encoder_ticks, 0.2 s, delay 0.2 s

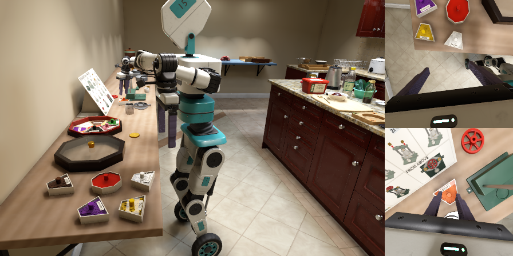R joints 87 95 -89 78 -96 78 -141, 359 -697 91, 12 -16 -98, -82 -58 -1, 44. L joints 106 -11 83 106 72 95 83, 330 500 221, 0 0 -100, 0 -100 0, 128. Torso joints 392. Base. Camera 545 1302 587, -34 -86 -37, -94 35 4
3035,3124,1032,2938,951,2937,449,44,3257,1924,2989,3250,2864,3133,2997,128,392,0,0,2048

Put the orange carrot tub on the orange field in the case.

3032,3123,1031,2939,945,2934,453,44,3257,1923,2989,3250,2864,3133,2997,128,392,0,0,2048
